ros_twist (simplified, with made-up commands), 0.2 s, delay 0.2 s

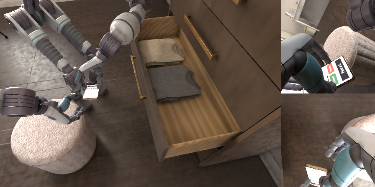R 419 -266 611, -17 87 -46, 24 -41 -88, 55, tips 21 20 153, 30 95 155, 6 96 154. L 355 -137 555, 24 -41 -88, 75 65 -10, 53, tips 19 -21 153, 30 -92 154, 6 -96 155. Camera 869 -420 1231, -32 47 -82, 83 56 -1

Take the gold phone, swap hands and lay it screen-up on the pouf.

right_twist: {linear: {x: -0.002, y: 0.094, z: -0.052}, angular: {x: 0.04, y: 0.01, z: 0.00}}
right_gripper: {position: 0.039}
right_thumb: {thumb_x: 0.001, thumb_y: 0.019, thumb_z: -0.001}
right_index: {index_x: 0.000, index_y: -0.018, index_z: 0.004}
right_middle: {middle_x: 0.000, middle_y: -0.021, middle_z: 0.000}
left_twist: {linear: {x: 0.000, y: 0.000, z: 0.000}, angular: {x: 0.00, y: 0.00, z: 0.00}}
left_gripper: {position: 0.038}
left_thumb: {thumb_x: 0.000, thumb_y: 0.000, thumb_z: 0.000}
left_index: {index_x: 0.000, index_y: 0.000, index_z: 0.000}
left_middle: {middle_x: 0.000, middle_y: 0.000, middle_z: 0.000}
